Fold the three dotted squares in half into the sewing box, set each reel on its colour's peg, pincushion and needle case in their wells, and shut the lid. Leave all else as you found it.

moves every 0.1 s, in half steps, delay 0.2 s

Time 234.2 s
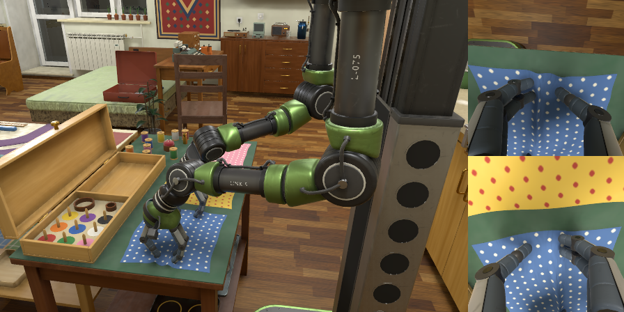C524 R467645475500600500598500482044t500469646i512529647m488530647e560566504 L459645426501600499401501517030t500523645i512474646m488477646e551566388

Rt500502500 Li500504500m500502500
Rm500501501 Lm500501500
Ri500504501
Ri500503501m500499500
Rt500501500i500501500 L500502500t500498500i500505500m500502500
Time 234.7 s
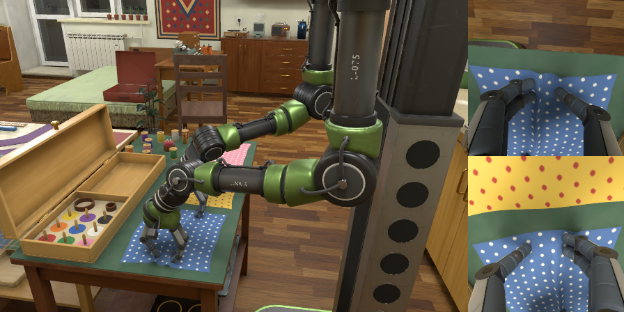C524 R467645475500600500598500482046t500469646i512533647m488532647e560566504 L459645425501600499401501517028t500522645i512475647m488478646e551566388

Rt500507499i500495499m500494499 Lt500495499i500507499m500505499
R506504499t500503500i500494500 L500504500502500502500t500489496i500512497m500509497
Rt500501500i500495500m500495500 L500504500502500504500t500482492i500519494m500515495
R504504501498500502500t500501500i500495500m500495500 L500504500t500480491i500520493m500516494
Ri500495500 Lt500487495i500513496m500511497
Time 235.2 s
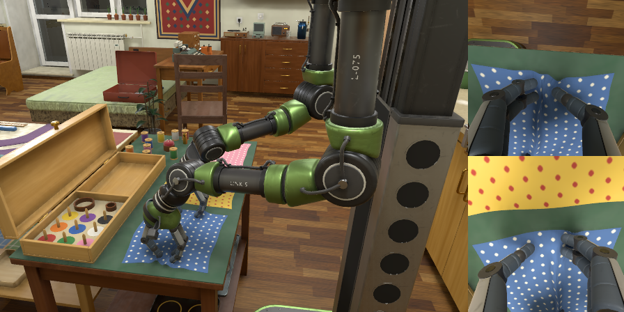C524 R467645475501600500598499482039t500473645i512531647m488528647e561566504 L459646426501600500401501517009t500512642i512485644m488486644e551566388

Ri500494500m500497500 Lt500497500i500505500m500505500
Rt500505499i500495499m500496499 Lt500502502i500501501m500501501
Rt500516495i500486497m500487497 Lt500504504i500499502m500499502
Rt500525490i500479494m500480494 Lt500505504i500498502m500498502
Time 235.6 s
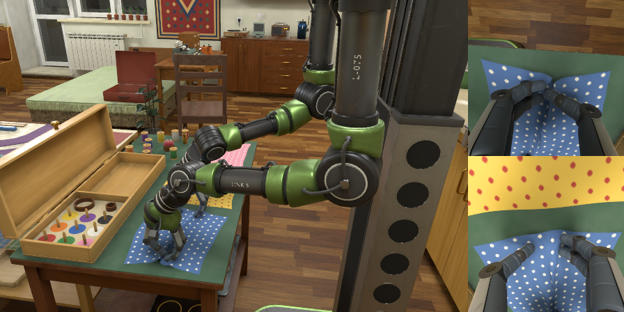C524 R468645475500600500598500482036t500475645i512529647m488526647e561566504 L459646426500600500401500517000t500505640i512491643m488492643e552566388

Rt500524489i500477493m500479493
Rt500489504i500503502m500506502 Lt500505502i500497501m500496502
Rt500480509m500514505 Lt500507502i500495502m500494502
Rt500477509i500513505m500516505 Lt500508502i500494502m500493502
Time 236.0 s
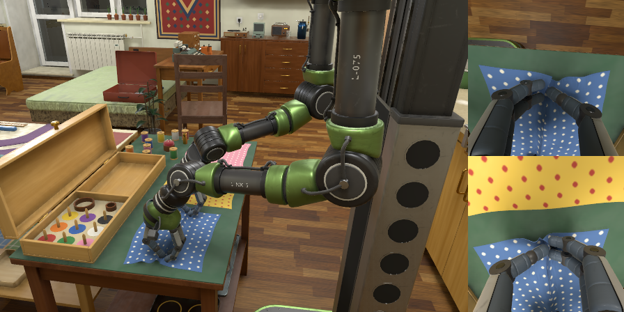C524 R467646475500600500598500482000t500497636i512510641m488509642e561566504 L459646426500600500401500517002t500510643i512490645m488491644e552566388

Rt500490503m500509503 Lt500508502i500493502m500494502
Rt500493502i500506502 Lt500507502i500492502m500494502
R500500500t500495501m500505501 L500500500t500507502i500492502
Rt500495501i500505501 Li500493502m500494502
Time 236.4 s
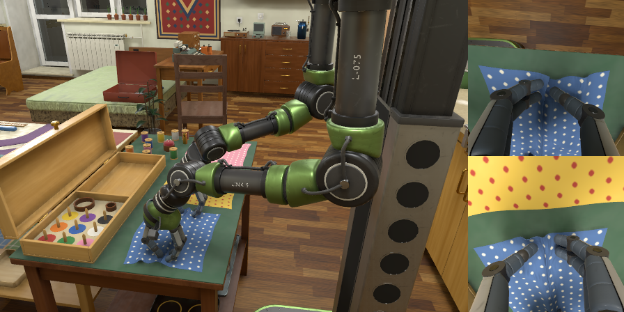C524 R467645475499600500598501482026t500478645i512521646m488521646e561566504 L459645426499600500401499517013t500517645i512487646m488486646e552566388

Ri500505501 Li500493502
Lm500495501
hold
Lt500501500
hold
